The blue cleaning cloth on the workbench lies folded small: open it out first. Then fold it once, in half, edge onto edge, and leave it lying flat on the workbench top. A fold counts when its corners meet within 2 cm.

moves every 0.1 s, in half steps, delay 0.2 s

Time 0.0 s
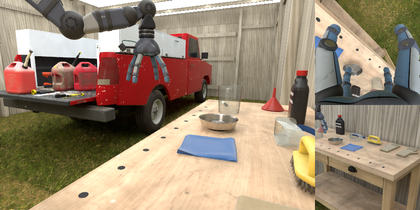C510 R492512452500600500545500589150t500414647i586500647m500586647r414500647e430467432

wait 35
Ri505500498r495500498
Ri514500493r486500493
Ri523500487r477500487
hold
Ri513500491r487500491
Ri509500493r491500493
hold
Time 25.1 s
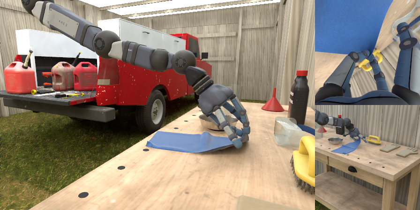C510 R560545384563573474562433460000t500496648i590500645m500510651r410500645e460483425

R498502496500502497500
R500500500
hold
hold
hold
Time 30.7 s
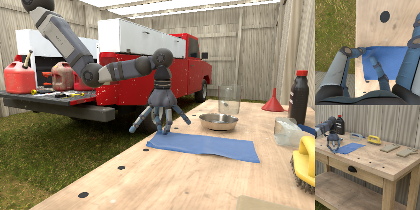C510 R507557427500600500544500410018t500484647i614500629m500518646r386500629e443510442

R503500494t500505500m500496500
R501500496t500505500m500495500
R501498499t500505500m500495500
R503486494499500499500t500505500m500495500
R504474490498500496500t500506500m500495500
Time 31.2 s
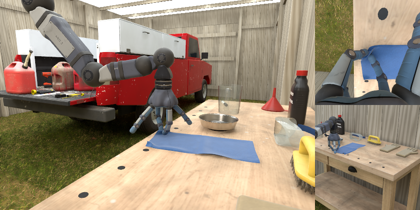C510 R507557425500600500544500410004t500492647i614500629m500512647r386500629e444509441

R505470489500500494500t500506499m500494499
R505472489498500496500t500506499m500493499
R504482493t500505497m500494497
Rt500510495i498500502m500488494r502500502
Rt500514493i494500505m500483491r506500505
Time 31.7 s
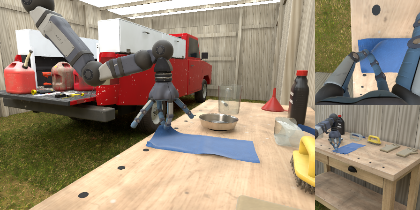C510 R509550423504600499544497410001t500494649i614500629m500511649r386500629e444508440

Rt500515492m500481490
R501498499i494500505r506500505
R507496487i494500505r506500505
R515496473501500501500i493500505r507500505
R524494454502500504500i493500505r507500505
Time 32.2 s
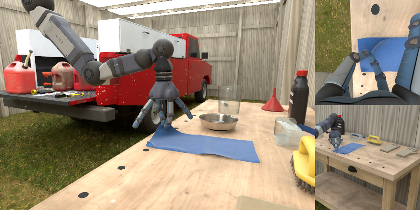C510 R509550422504600499544497410000t500495649i608500634m500511649r392500634e445508440

R530492443i493500504r507500504
R535492440500500503500i493500504r507500504
R537496441500500500500i494500503r506500503
R541498442497500494500i494500503r506500503
R538502442495502490500i495500503r506500503
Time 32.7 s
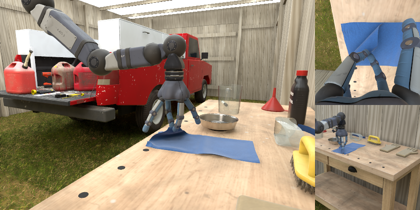C510 R516548409501600500544500410000t500495649i598500641m500511649r402500641e453498433

R529502440497506492500i495500502r505500503
R519502436498508496500r504500502
R507500435497512497500
R497500436498516496500i499500501r501500500
R488502442498522496500
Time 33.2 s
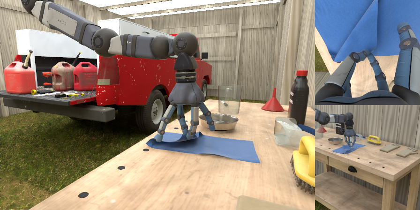C510 R524549392506600497539495408000t500495649i590500645m500511649r409500645e460482423

R486500448498526496500
R483502459500530497500i499500500
R481502462500534497500
R482500467501534496500
R481502468503534497500
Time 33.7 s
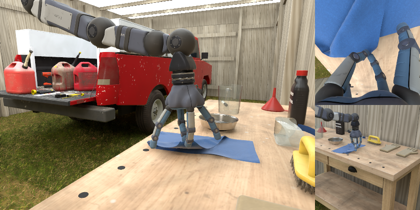C510 R521549378508600495516494401000t500495649i589500645m500511649r410500645e459476415

R478500468503532500500
R478498471503532500500
R472502474504534501500
R471504475504534504500
R472502477503534503500
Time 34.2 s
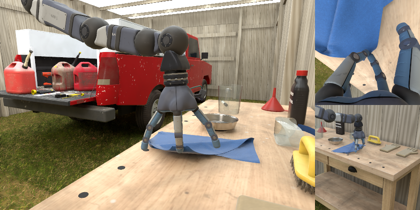C510 R515549369508600495484496401000t500495649i589500645m500511649r410500645e456477410

R470502477501534501500
R464504480503534500500
R468502481501532499500
R467504483501532499500e496514507
R466504487503534500500
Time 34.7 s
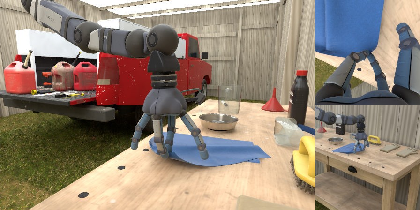C510 R506550363505600496453499412000t500495649i589500645m500511649r410500645e452480408

R467504491500534500500
R463506490501534501500
R463504495504534504500
R460504495506534508500
R462504500506532508500
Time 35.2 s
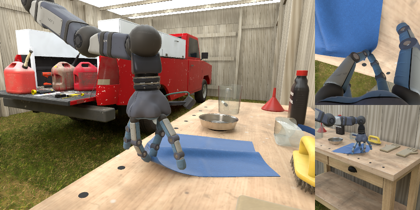C510 R497551360505600497428501431000t500495649i589500645m500511649r410500645e451483409

R463504501503532506500
R469504504501526501500
R479502502501518501500
R487502502500510503500
hold
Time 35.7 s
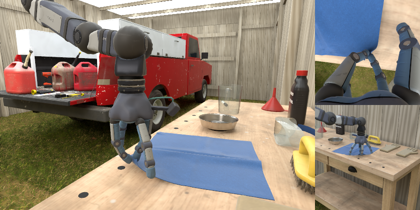C510 R487552360501600500411501454000t500495649i589500645m500511649r410500645e452480408

hold
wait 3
Rt500511493i503500499m500483491r498500499
Rt500501496i512500494m500493494r488500494
Rt500489498i518500490m500504497r481500489
Rt500486499i514500492m500509499r482500488
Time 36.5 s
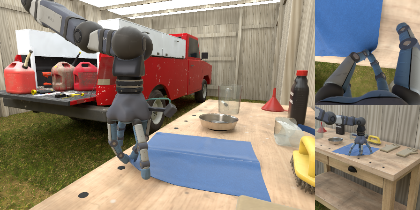C510 R486552361499600500410499456000t500495649i590500645m500511649r410500645e452480408

Rt500486499i513500491m500511500r486500489
Rt500494500i508500493m500507501
Ri506500495r495500496
Ri504500496
R500502500t500497500m500504500
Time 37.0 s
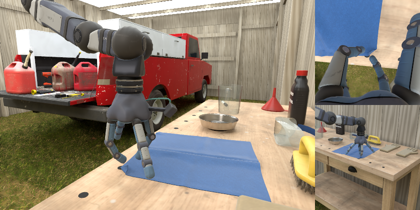C510 R486552361499600500410499456023t500480646i610500633m500519646r388500631e452480408

R500506500t500493500m500507500
R499512499t500494500
R499518499i502500498
R496518499
R490514496i502500498
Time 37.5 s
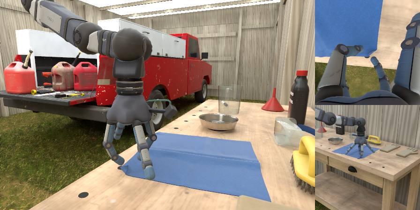C510 R486553360499600500410499456033t500475647i610500633m500524647r385500629e451481408

R483510492
R477506489
R476500488i503500498
R474498487
R474500487i504500497
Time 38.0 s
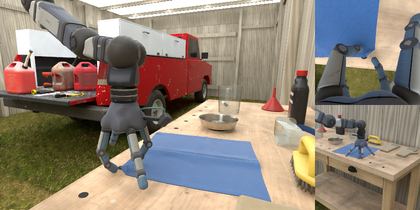C510 R482557359499600500410499456036t500474647i608500635m500526647r385500629e449485407

R474500487i505500496
R474496489
R479486491
R491478495t500504500m500496500
R507472501500500500500t500502499m500497499
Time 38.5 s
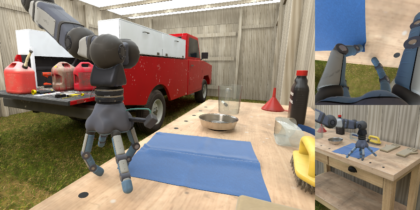C510 R475556355500600500410500456036t500474647i613500630m500526647r385500629e446484405

R523474511t500505498i498500502m500492497r503500502
R537480516t500502500i500500499m500498500r500500499
R540486519t500501500i499500500m500498500r499500500
R536492517t500503499i499500501m500495498r501500502
R524496512t500501501i503500498m500500501r499500499
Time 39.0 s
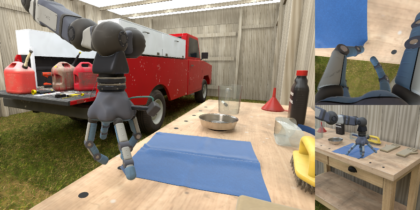C510 R479550357500600500410500456026t500478645i614500630m500521645r388500631e450478404

Rt500501500i503500497m500498500r500500501
R503500500t500498501i503500497m500503502r498500499
Rt500499501i503500497
hold
R499504499
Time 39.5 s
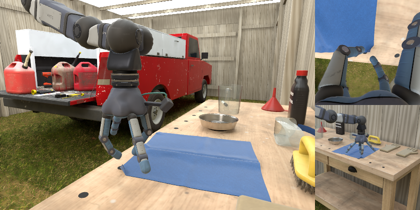C510 R484549359500600500410499456024t500480646i611500632m500519646r386500629e453477406

R497512497
R493520496r498500498
R493528496500498500500
R494528495
R496524496i504500496
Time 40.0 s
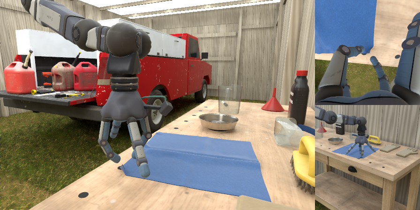C510 R483551359500600500410500456027t500479647i612500632m500521647r387500631e451479406

R499518499
R499514501
R500508500
hold
R500502500t500504500i503500497m500496500r498500498
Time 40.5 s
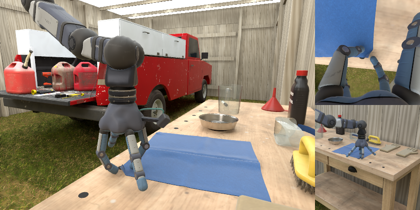C510 R482557358500600500411499455027t500479647i612500632m500521647r387500631e448485407

R503502503t500506500m500495500
R504502504m500495500
R504502504t500506500i503500497m500495500r498500498
R506502503t500505500m500495500
R506502503t500505500m500494500
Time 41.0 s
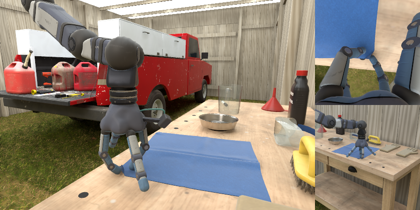C510 R483557358500600500411500455017t500484647i611500632m500517647r387500631e448486407

R503502503t500505500m500494500
Rt500505500m500494500
R503494503t500505500m500494500
R506480505499500499500t500505500m500494500
R510468507497500497500t500506500m500493499
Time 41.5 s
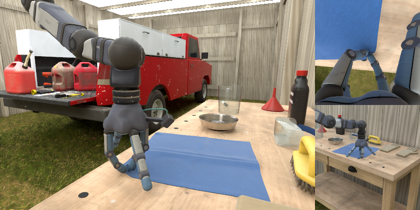C510 R485557359500600500411500455002t500492647i611500632m500510647r388500631e448486408

R513466507496500496500t500507499m500490501
R510474504t500507496m500490496r498500498
R504486501t500512494i501500499m500483492r501500500
Rt500515492i498500502m500477488r504500503
Ri495500504r506500505
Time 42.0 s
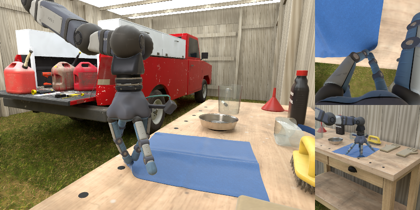C510 R487550360502600497411501455000t500494649i611500632m500508652r388500631e452481408

Ri494500504r505500504
Ri494500504r503500502
Ri494500504r503500502
Rt500513492m499479489r501500501
R497500500t500503495i503500498m499491493r496500497
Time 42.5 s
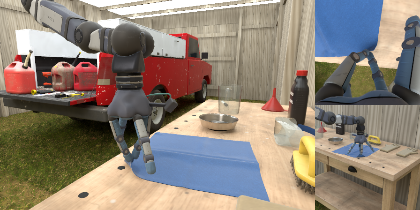C510 R487550360502600497411501455000t500495649i603500638m501507652r397500639e452480408

R494502497t500490497i510500492m499509497r493500495
R493502496501500501500t500483499m499517497
R490502496503498503500t500484500i510500492m499515496
R490500496503500503500t500491500m500510498r496500497
R491500497t500498500m500503499r496500496
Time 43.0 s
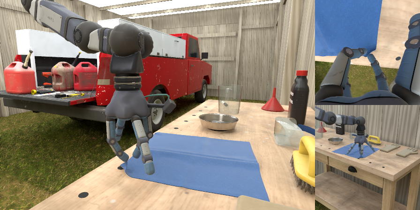C510 R486550360501600498411500455016t500483647i609500633m500515648r393500635e452480408

R494502497501500501500t500501500r496500496
R496502499r495500495
hold
hold
R493504496t500501500m500499500
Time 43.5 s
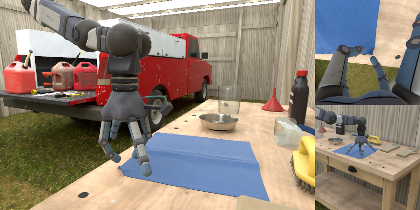C510 R484550359500600500411500455026t500479647i614500629m500521647r387500630e452479407

R484508491
R481512488t500505498i498500502m500494497r501500502
R483516489t500501500i500500499m500499500r500500501
R487520493t500501500m500499500
R494522497t500503499i499500501m500496499r503500502
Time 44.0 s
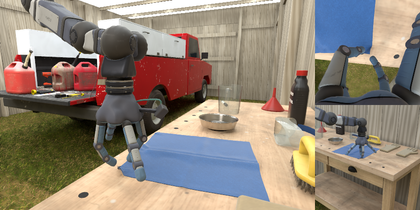C510 R481552357500600500411500455021t500482646i614500630m500518645r385500629e450481406

R499516499t500500501i502500498m500500501r501500500
R499512499t500501500m500499500
Rt500503499i501500499m500495498r498500498
R500502500t500501500i503500497m500500501r495500496
R504502501t500504501m500497501
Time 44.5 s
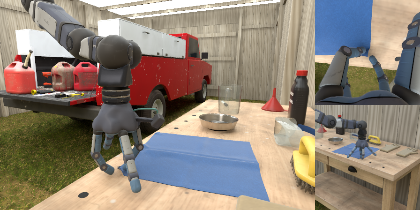C510 R479557356500600500411500455019t500483646i611500632m500517646r390500633e447485406

R506502503t500503501
R506500503t500504500m500496500
R506500503t500505500m500495500
R506500503t500505500m500495500
R504500504t500505500m500495500
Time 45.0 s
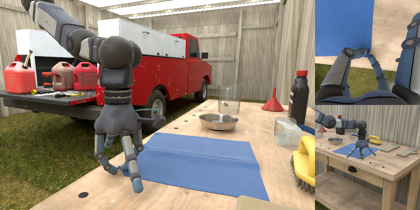C510 R481557357500600500411500455009t500488646i611500632m500513647r387500630e447486406

R503500503t500505500m500495500
R503498503t500505500m500495500
R510486504t500506500m500494500
R517474508497500497500t500507499m500491500
R521468509t500505497
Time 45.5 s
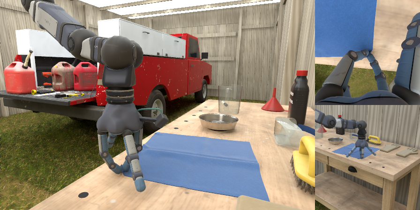C510 R482557358500600500411500455000t500493648i611500632m500509648r386500630e448485407

R517470511497500497500t500510495i502500498m500487493r501500500
R510480507t500514493i499500501m500482489r503500503
R504494504t500516492i496500503m500480487r506500505
Ri494500505r507500505
Ri494500505r507500505
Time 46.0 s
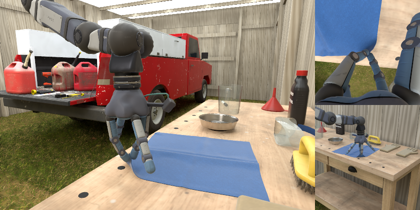C510 R486550360502600497411501455000t500495649i610500634m500509651r390500633e452480408

Ri493500505r507500505
R513498504i496500503r507500504
R527496509501500501500r507500504
R543492519
R554492521r506500503
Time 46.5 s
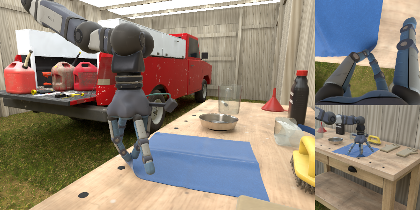C510 R488550360502600497411501455000t500495649i600500640m500510651r400500640e452480408

R561494522498500496500i499500500
R559496520496500493500i499500500r505500502
R551500516497500494500r504500502
R546502510i496500502
R541502509i494500503r502500501
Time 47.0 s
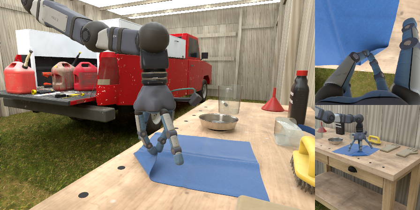C510 R503548366504600496411502455000t500495649i600500640m500510651r408500644e456479412

R544500517500498497500i494500503
R546500527498494496500i495500503
R545500540500490494500i495500502
R540500548500488497500
R531500551500484500500
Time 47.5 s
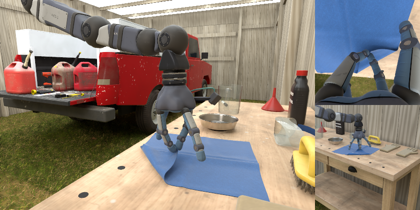C510 R515549371505600496412503452000t500495649i593500644m500510651r410500645e457476411

R527500550500480500500
R517502546501476501500
R512502542500470503500
R510498539499468501500
R505500541500468500500
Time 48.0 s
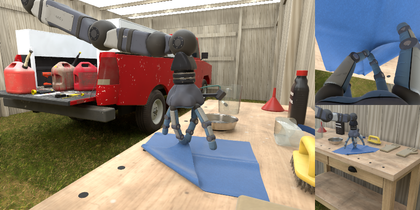C510 R522549385506600497423502437000t500495649i590500645m500510650r410500645e460477417

R504502540499468501500
R504502540499466501500
R501502540499466501500
R495504540500468500500
R493502537502468504500
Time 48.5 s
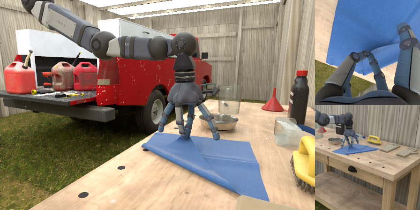C510 R523549396506600497446501416000t500495649i590500645m500509650r410500645e459485423

R491502538503466511500
R490500537502466510500
R488502539502468504500
R483504539501468501500
R483502536501468501500
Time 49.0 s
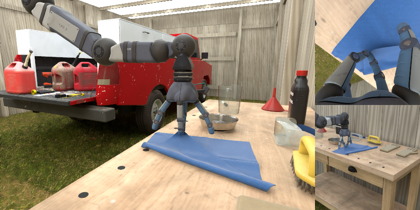C510 R521549406501600499475499403000t500495649i590500645m500509650r410500645e458489429

R480504533501468501500
R477504533500466500500
R476504535500466500500
R473504532500468500500
R473504529500468500500
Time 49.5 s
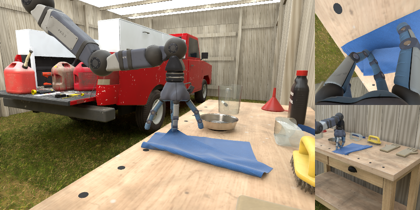C510 R516550416501600500507500400000t500495649i590500645m500509650r410500645e453498435

R471506528500466500500
R468510525499468499500
R467514524498472496500
R469516521498478496500
R479512516500486497500
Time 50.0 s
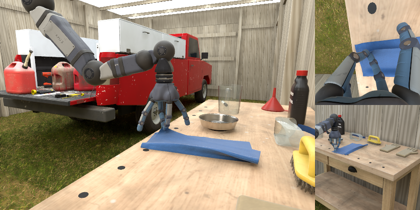C510 R507552423502600499536498407000t500495649i590500645m499509650r410500645e445507440

R490506507
R497502500500498500500
hold
R500500500
hold
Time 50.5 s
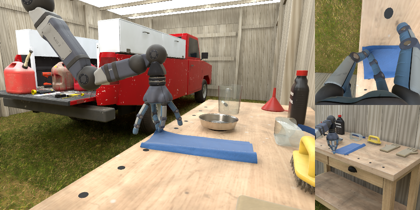C510 R504554426504600499545497411000t500495649i590500645m499509650r410500645e439512442

Rt500509494i505500498m501484490r494500497
Rt500498497i516500491m501496494r486500492
Rt500489498i518500489m501505496r482500489
Rt500488499i519500487m501507497r483500489
Rt500489500m500508499r486500490
Rt500496500i507500494m500505500
hold
